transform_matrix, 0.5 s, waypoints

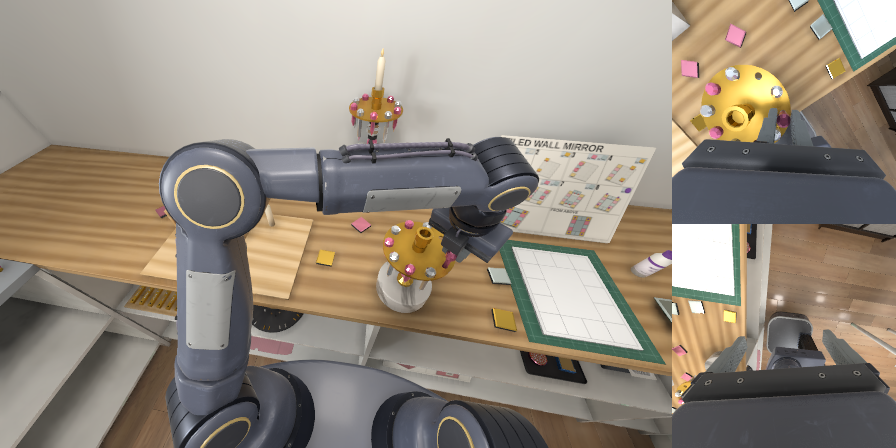R 117 -485 1192, 0 0 -100, -98 -21 0, 110. L 355 -184 1103, 20 -17 -97, -65 -76 0, 19. Base. Head 8 49. Camera 48 9 1504, 65 9 -75, 14 -99 0
right matrix: 0.211 -0.978 -0.003 0.117 -0.978 -0.211 0.000 -0.485 0.000 0.003 -1.000 1.192; gripper: 0.110
left matrix: 0.737 -0.646 0.196 0.355 -0.624 -0.763 -0.169 -0.184 0.259 0.002 -0.966 1.103; gripper: 0.019
base: 0.000 0.000 0.000
head: 0.141 0.855

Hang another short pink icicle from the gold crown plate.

right matrix: 0.211 -0.978 -0.002 0.117 -0.978 -0.211 -0.001 -0.484 0.001 0.002 -1.000 1.192
left matrix: 0.737 -0.647 0.196 0.355 -0.624 -0.763 -0.169 -0.184 0.259 0.002 -0.966 1.068; gripper: 0.015
